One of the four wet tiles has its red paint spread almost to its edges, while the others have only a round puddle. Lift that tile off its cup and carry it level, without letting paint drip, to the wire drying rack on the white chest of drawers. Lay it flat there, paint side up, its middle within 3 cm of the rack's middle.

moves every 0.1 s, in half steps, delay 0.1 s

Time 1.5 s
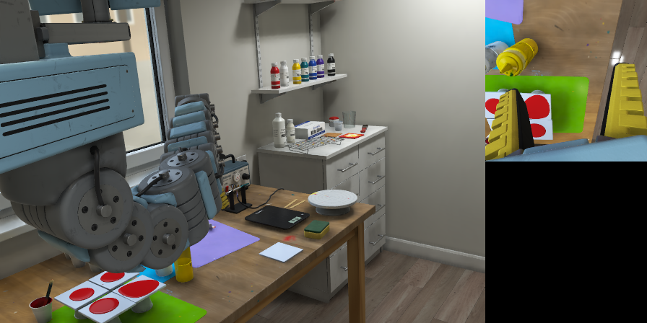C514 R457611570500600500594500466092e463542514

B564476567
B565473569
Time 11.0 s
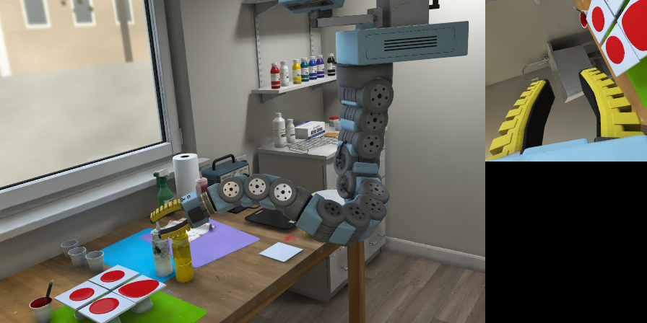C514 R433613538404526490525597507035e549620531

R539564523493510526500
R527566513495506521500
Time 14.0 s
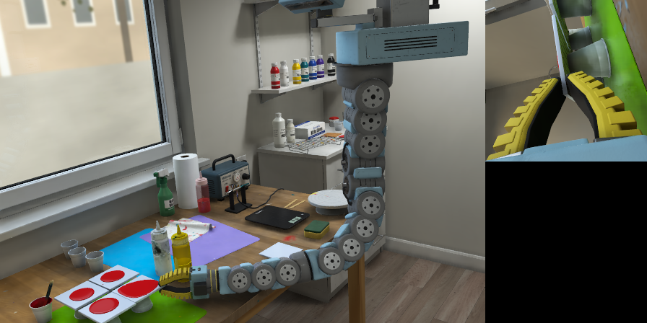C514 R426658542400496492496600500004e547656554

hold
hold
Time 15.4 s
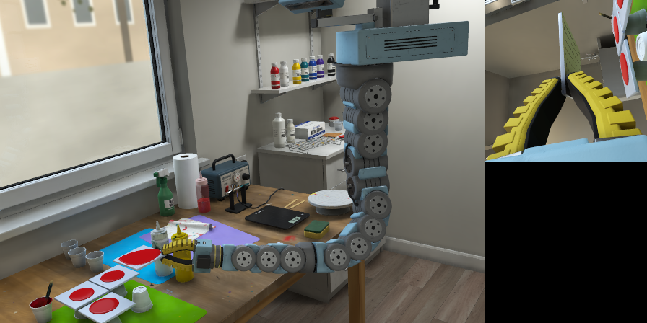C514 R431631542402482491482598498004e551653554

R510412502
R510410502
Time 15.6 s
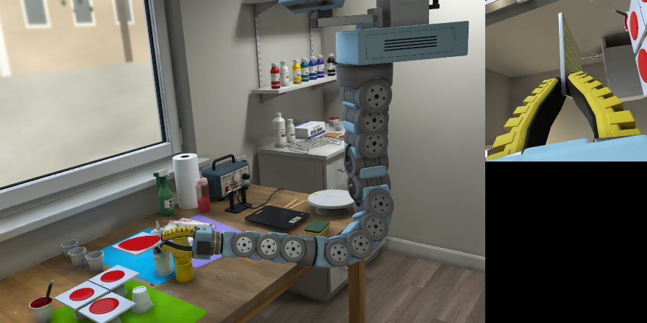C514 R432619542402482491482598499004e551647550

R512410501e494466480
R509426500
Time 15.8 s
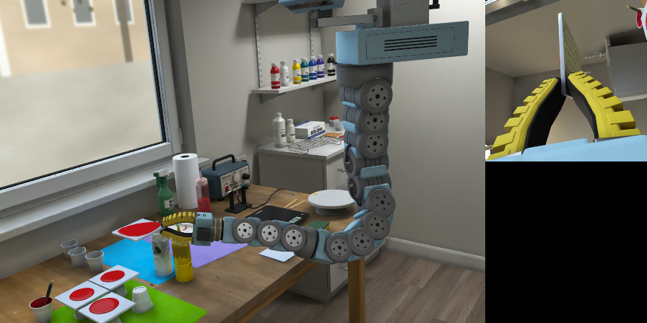C514 R434609542402482491482598498004e550643548

R507444501
R504470500
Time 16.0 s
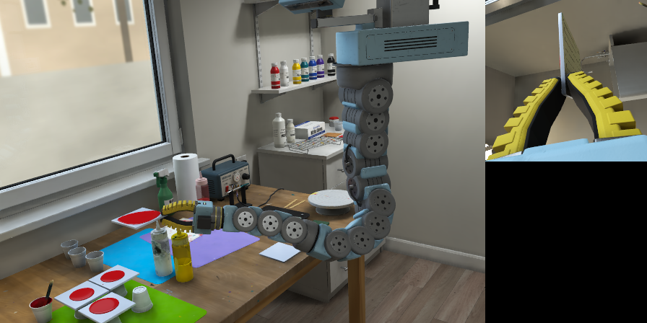C514 R435603543402482491482598498004e549640546

R502490499
hold
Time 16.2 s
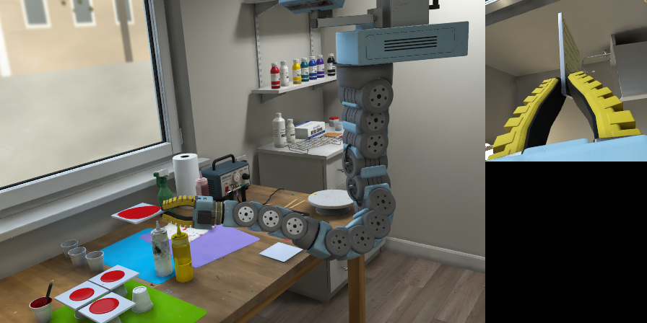C514 R435602543402482491482598498004e549639546

R500498500
hold
hold
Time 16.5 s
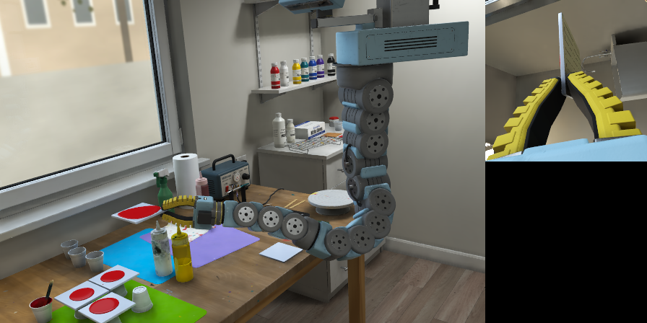C514 R435602543402481491481598498004e549639546

B500500498
B498498493
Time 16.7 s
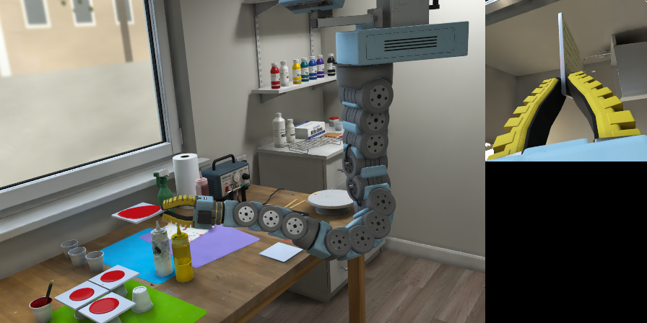C514 R435602543402481491481598498004e549639546

B496496487
B494494479
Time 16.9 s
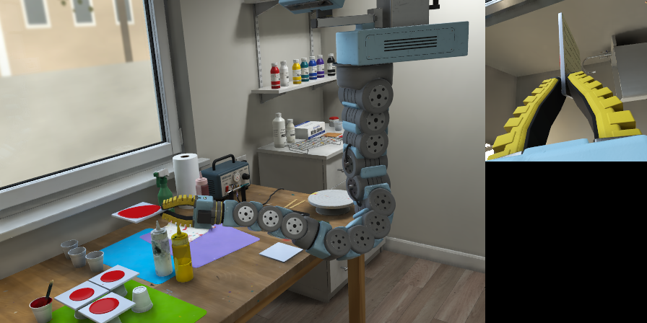C514 R435602545402481493481598499004e549639548

B493492472
B491490465
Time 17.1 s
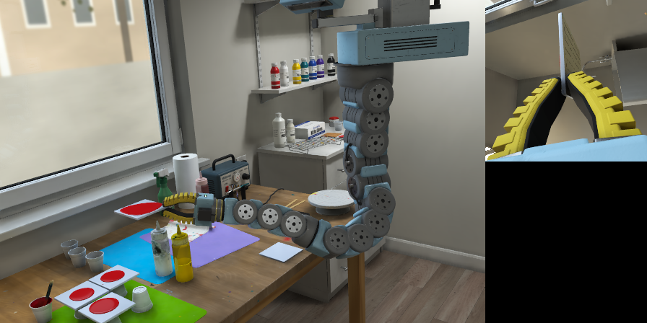C514 R435602553402481496481598499004e549639552

B489488459
B487485453
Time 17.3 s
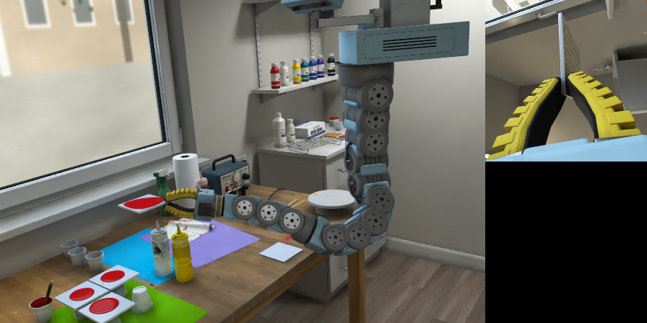C514 R435602566402481502481598500004e549639559

B486482447
B485479441
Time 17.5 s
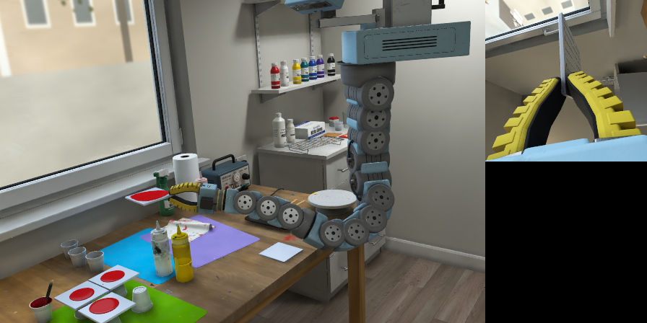C514 R437602583402481509481598502004e550639568

B484476436
B484472432
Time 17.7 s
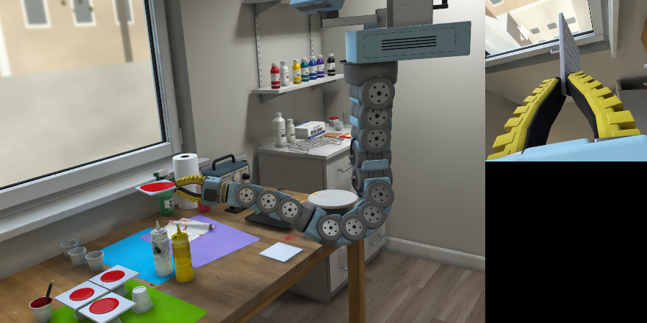C514 R440602604403481518482598504004e552639580

B484469428
B485467425
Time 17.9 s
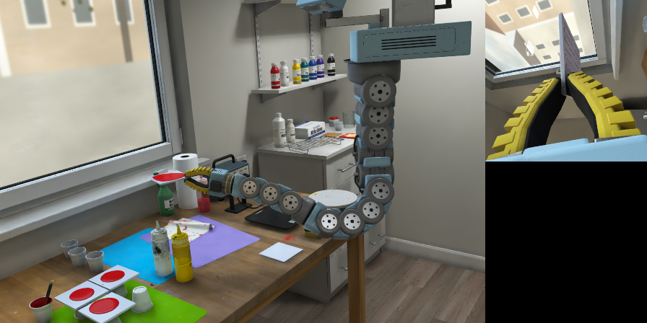C514 R445602623405481526482598505004e553640587

B486464422
B487462420
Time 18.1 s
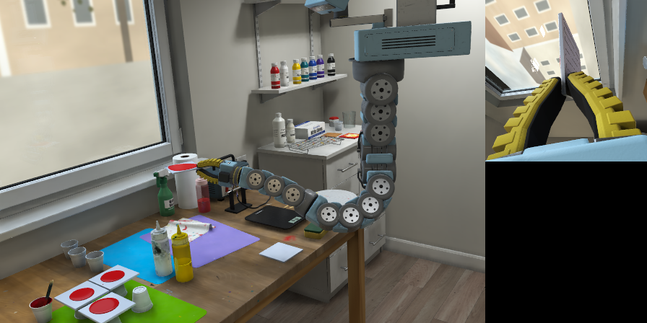C514 R453602650409481536483598507004e557640601

B490460418
B493459417
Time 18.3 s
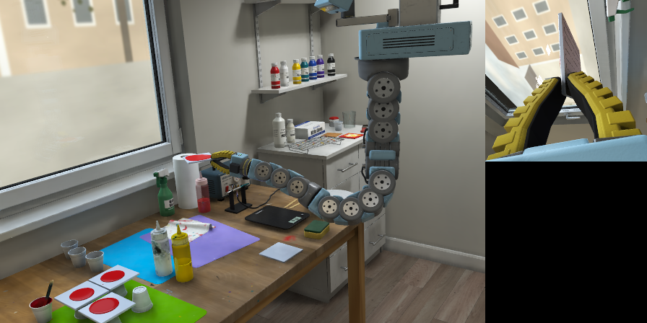C514 R469602685415481550484598510004e565640625

B494458417
B497458417
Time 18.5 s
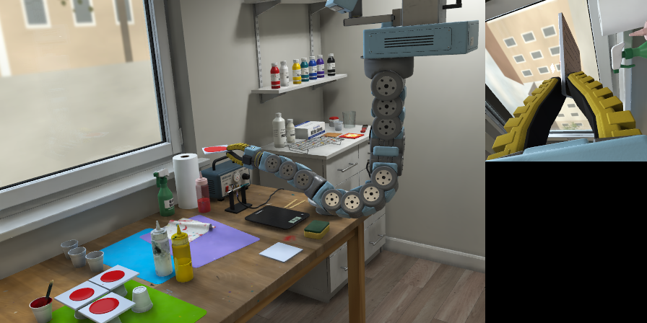C514 R485601713423481560485598512004e573640642

B500459419
B503460420
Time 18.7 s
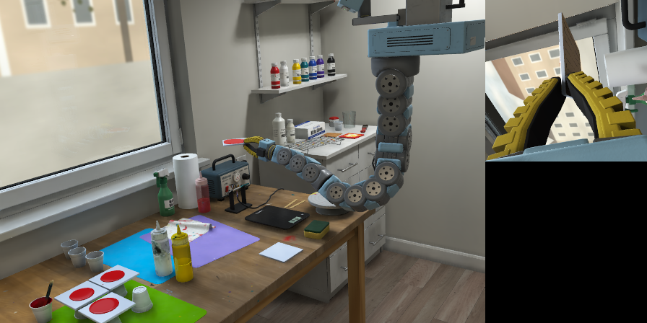C514 R499602733429481567487598513004e577640650

B505462422
B507464424
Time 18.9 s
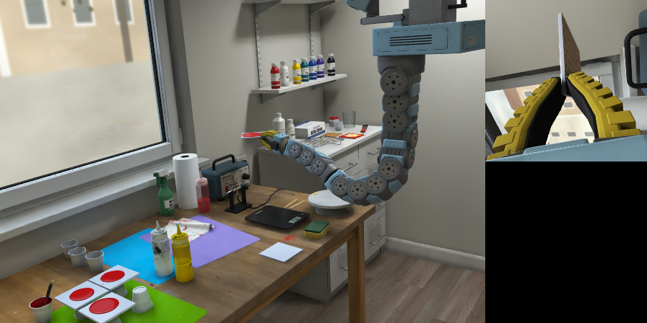C514 R523602763440481578489598515004e590640672

B509467428
B509469432
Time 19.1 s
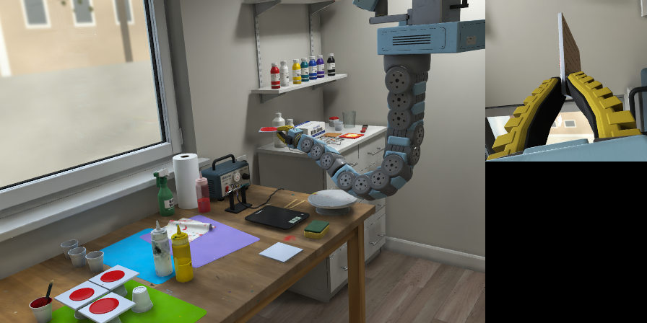C514 R544602783449481584490598516004e599640685

B510473437
B511477441
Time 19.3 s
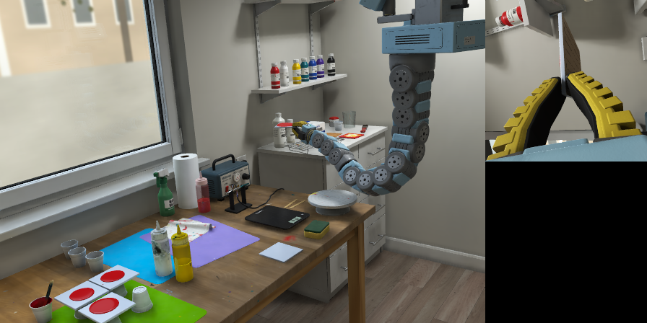C514 R563602800458481589492598517004e608640696

B510479446
B509482452
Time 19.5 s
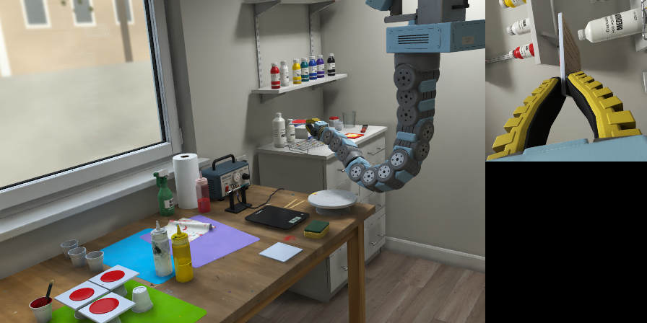C514 R580601813466481592494598518004e615640705

B509485459
B508489465
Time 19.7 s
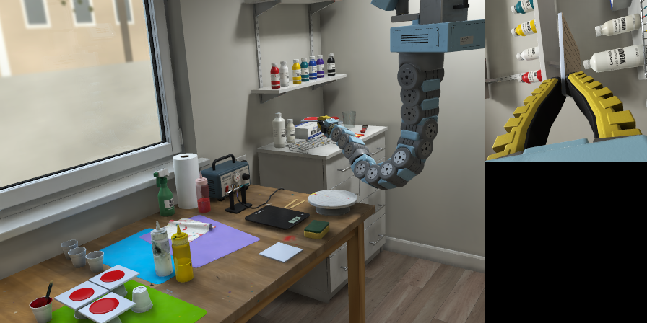C514 R595602821473481594495598518004e621640711

B507491472
B505493479
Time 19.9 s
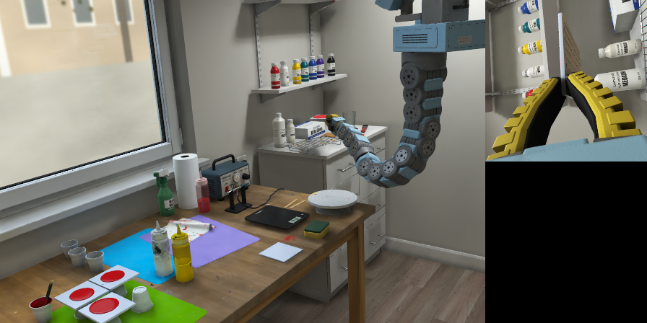C514 R602602826477481595496598518004e623640713

B503495486
B501498493
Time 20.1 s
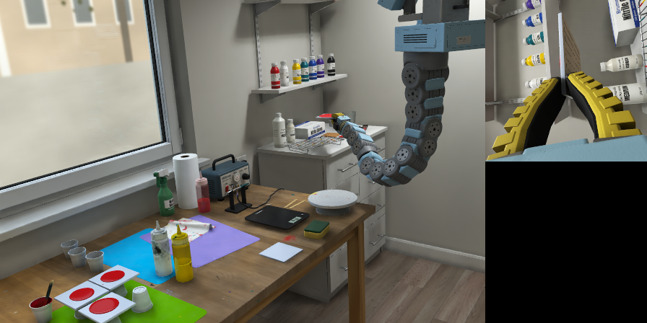C514 R611602830480481596496598518004e627639717

hold
hold
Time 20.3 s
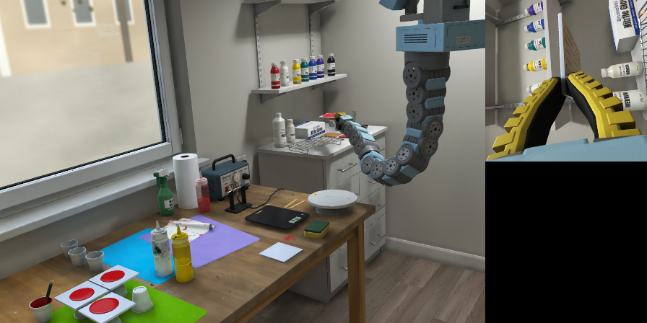C514 R612602831481481596497598518004e627639718

hold
hold
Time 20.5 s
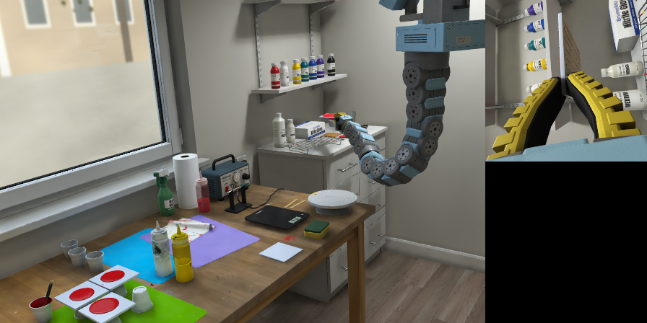C514 R612602831481481596496598518004e627639717

R494502505500496500500
R486506512500490500500
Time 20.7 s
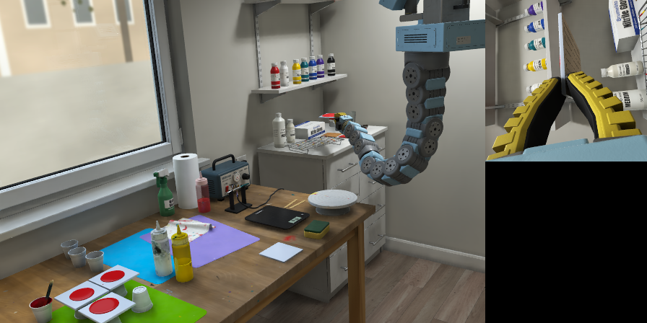C514 R612602831481481596496598518004e628640718

R479512520500484500500
R472518524502480499500
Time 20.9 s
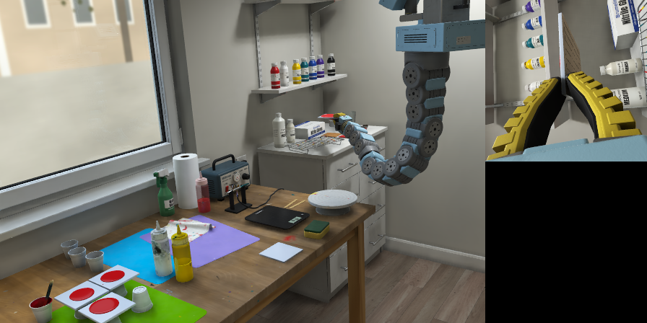C514 R610602832478482596496598518004e629641719

R466530526502474499500
R466542526500472500500e585530556
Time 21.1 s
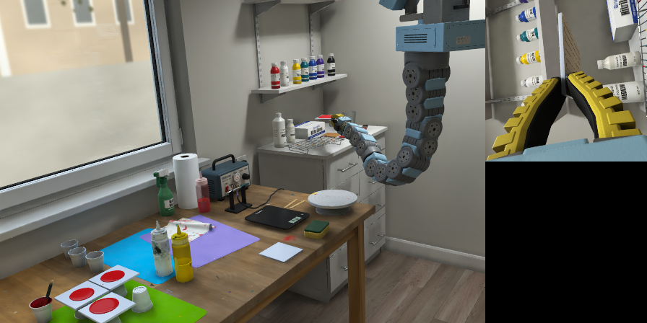C514 R606605835469481593494598518004e639645727

R473550523500474500500e584522549
R476554519500474500500e584516545
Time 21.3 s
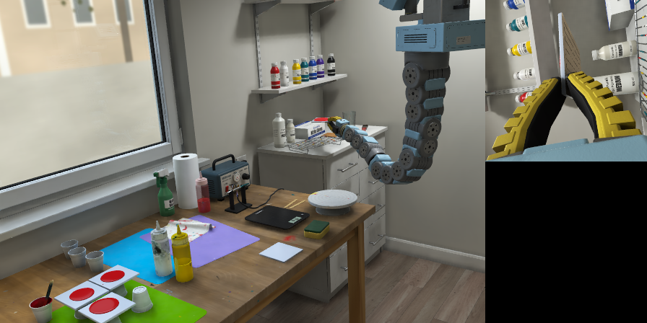C514 R603610838460481589492598518004e648648733

R483554515500478500500e583508543
R488554513497482499500
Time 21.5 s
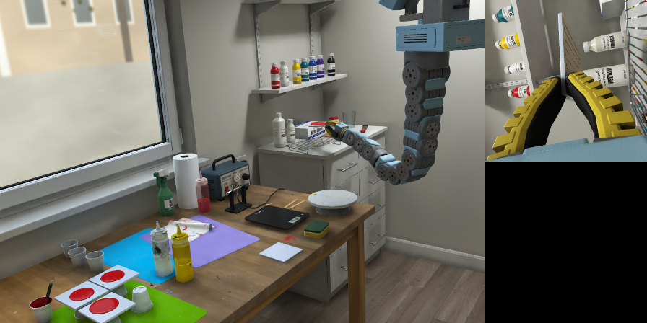C514 R600616840452481585491598517004e657649738

R491552509497488499500
R496548506493494495500
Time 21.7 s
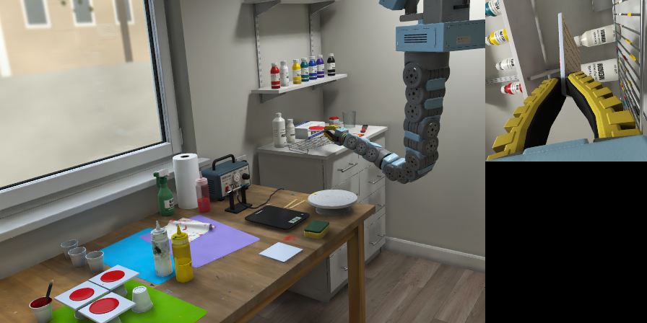C514 R599622841446482582490598515004e664648742

R497548504486498489500
R497542499478500487500
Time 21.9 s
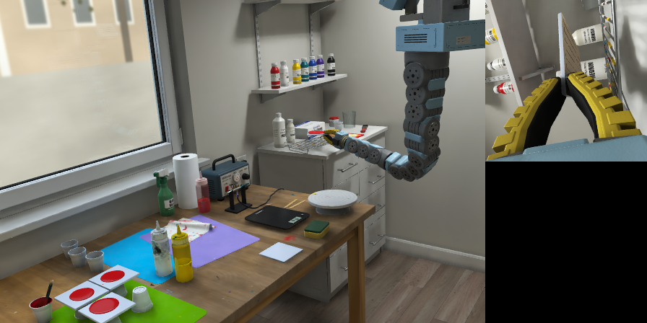C514 R599627842445486582493599512004e665648741

R497536499474500484500
R501528502473500482500
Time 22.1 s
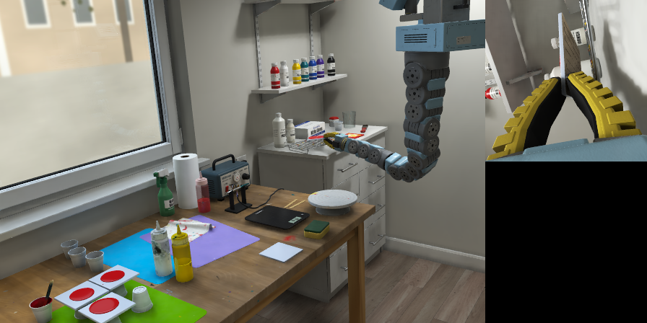C514 R598632842444496583498600503004e660649739

R503522501475500481500
R501514502475500481500
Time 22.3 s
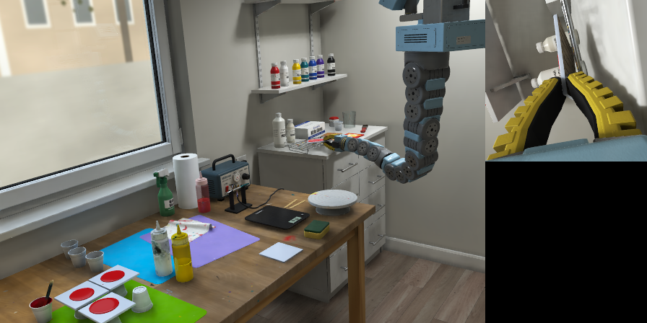C514 R598635842444508583505600493003e657647739

R501514502476500483500
R501508502479500486500
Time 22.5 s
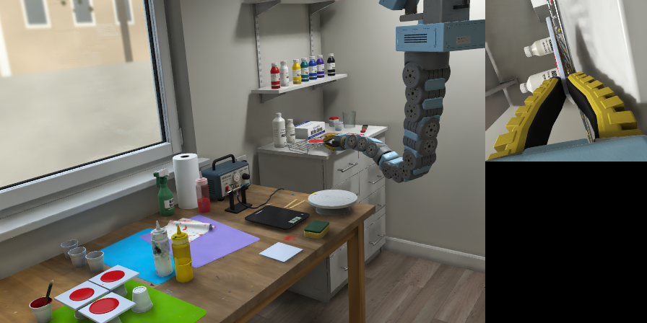C514 R598636842445519582511598484004e654645741

R502504499484500490500
R502502499490500494500
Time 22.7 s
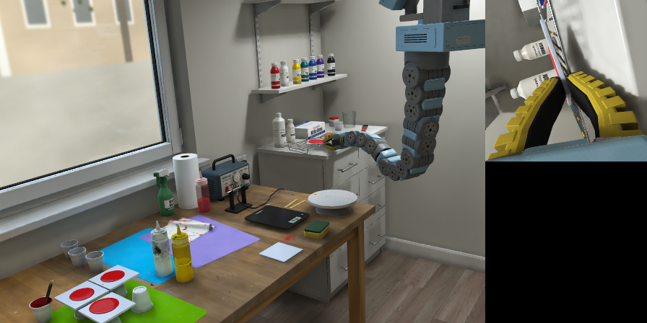C514 R599637842446527580516596478004e652643742

hold
R500502500497500499500
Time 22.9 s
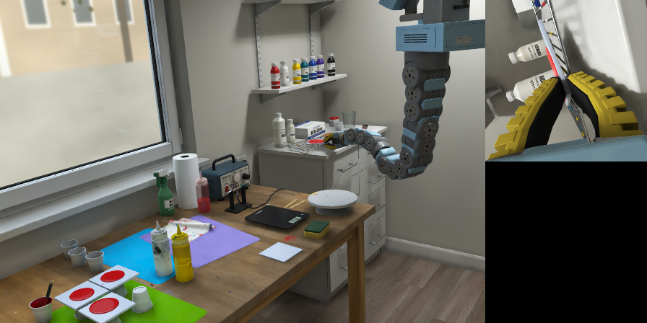C514 R599637842447530579517595475004e652643743

hold
R499502498499500498510
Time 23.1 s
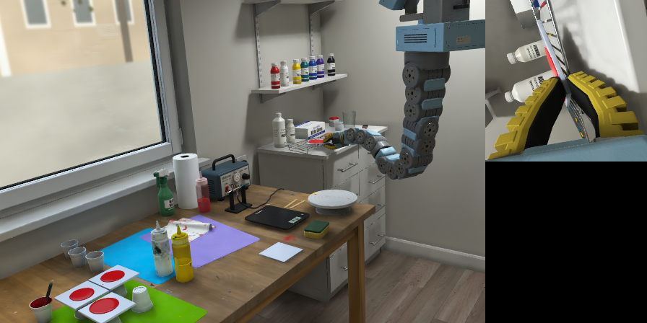C514 R599637842447530579517595475004e652643743

R497502499497500499500
R498502496
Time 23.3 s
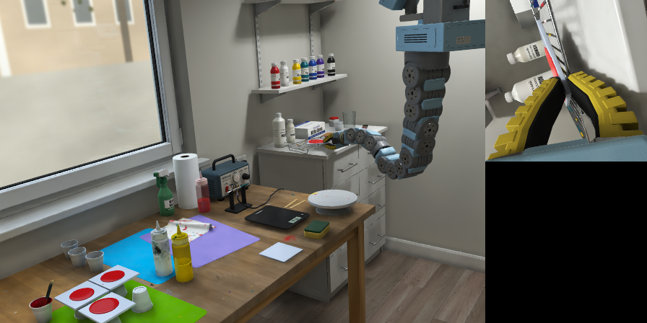C514 R599637842447531579518595474017e652642743

R506500490
R516500478
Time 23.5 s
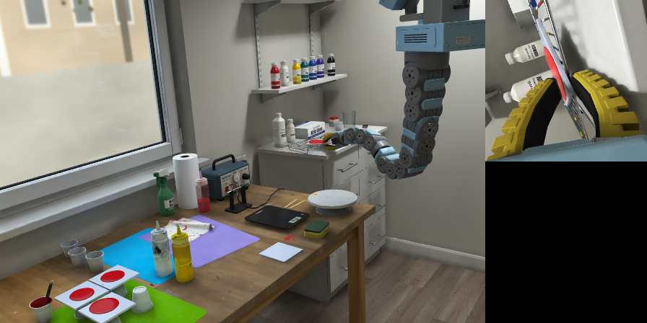C514 R599637841447531579517595474017e652643742

R521494467
R526484460500500500510
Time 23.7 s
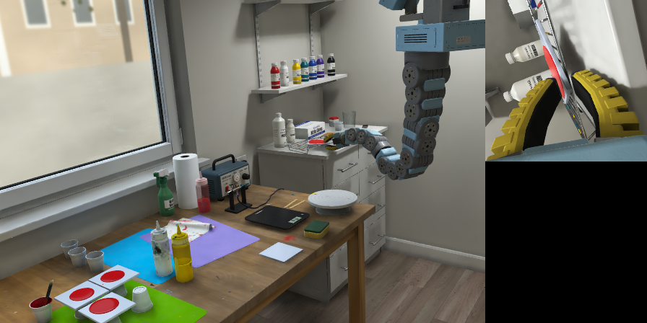C514 R601637838447532579517595473017e654643739

R532464452
R536446448500500500540
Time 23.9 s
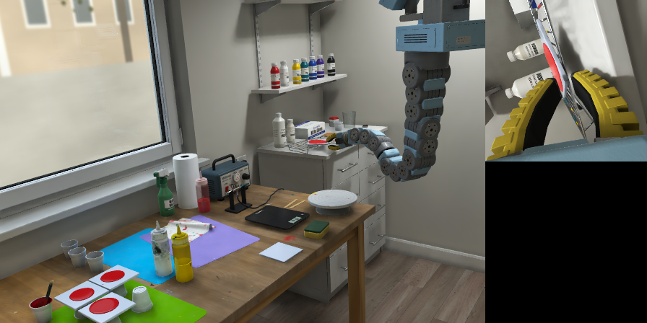C514 R604635833447532579517595473024e656643735

R534428449500500500532e518478482
R529424456500500500540e515474494
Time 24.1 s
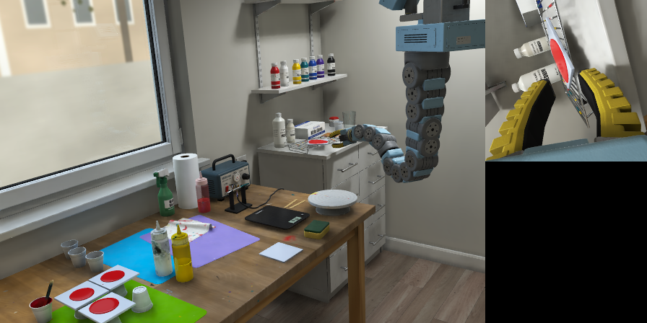C514 R608628827447532579517595473050e657641732

R521434471500498500533
R513450482
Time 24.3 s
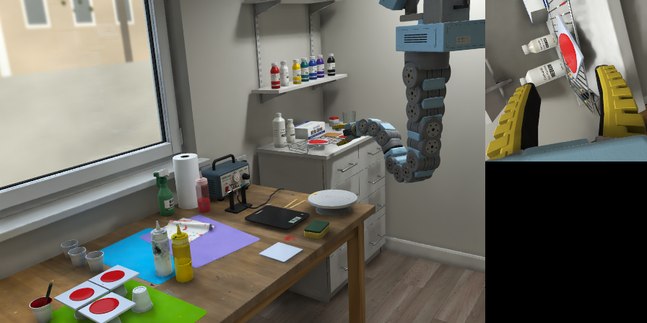C514 R611620823447532579517595474086e658638732

R505472493
hold
